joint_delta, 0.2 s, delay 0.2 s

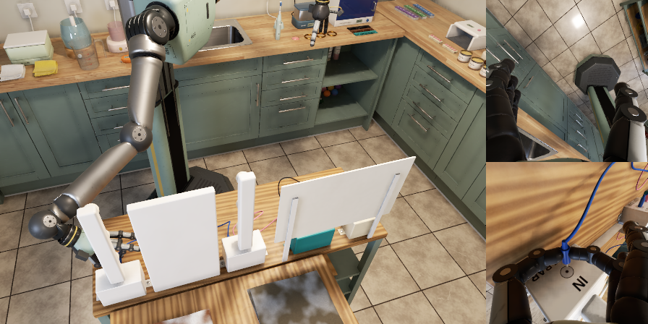R joints 26 44 119 48 -27 -112 -114, 243 -773 40, 64 28 -71, 55 48 68, 5, tips 0 -14 129, 23 78 145, 0 9 131, -23 80 145. L joints -31 135 18 104 -59 31 -138, 501 417 276, 0 0 -100, 0 -100 0, 126, tips 0 76 145, 23 -74 147, 0 -74 147, -23 -74 147. Torso joints 830. Base. Camera 788 -1162 994, -27 67 -70, 92 39 1

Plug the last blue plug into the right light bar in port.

R493513496465511533503495t500507497i500500500m500489494r500500500 B500500500
